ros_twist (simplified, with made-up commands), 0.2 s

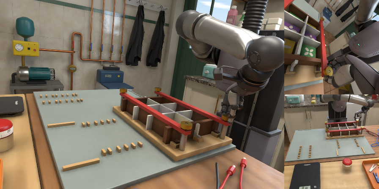R 316 153 96, 0 0 -100, -69 -73 0, 17, tips 11 25 104, 20 56 105, 4 54 104, -8 36 47. Base. Camera 796 428 261, -54 -80 -25, -84 53 12

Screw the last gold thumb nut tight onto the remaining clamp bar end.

twist: {linear: {x: -0.001, y: 0.000, z: 0.003}, angular: {x: 0.00, y: 0.01, z: -1.86}}
gripper: {position: 0.002}
thumb: {thumb_x: 0.000, thumb_y: 0.000, thumb_z: 0.000}
index: {index_x: 0.000, index_y: 0.000, index_z: 0.000}
middle: {middle_x: 0.000, middle_y: 0.000, middle_z: 0.000}
ring: {ring_x: 0.000, ring_y: 0.000, ring_z: 0.000}
cmd_vel: {linear: {x: 0.000, y: 0.000}, angular: {z: 0.00}}
